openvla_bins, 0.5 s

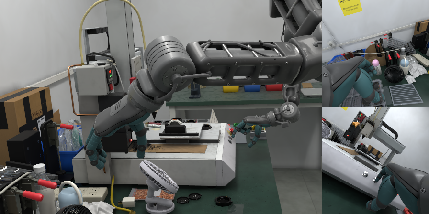R 341 137 1603, -45 84 31, -85 -51 13, 42, tips 15 8 124, 15 86 126, 6 43 74, -10 40 66. L -78 91 749, 7 84 54, 100 -7 -1, 60, tips 15 -9 125, 21 -84 125, 5 -84 125, -13 -85 122. Base. Camera 629, -7 -97 -24

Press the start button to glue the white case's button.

122 133 130 128 128 128 112 128 128 128 128 128 128 128 128 128 128 128 128 128 128 128 128 128 128 159 128 128 128 128 128 128 128 128 128 128 128 128 128 128 128
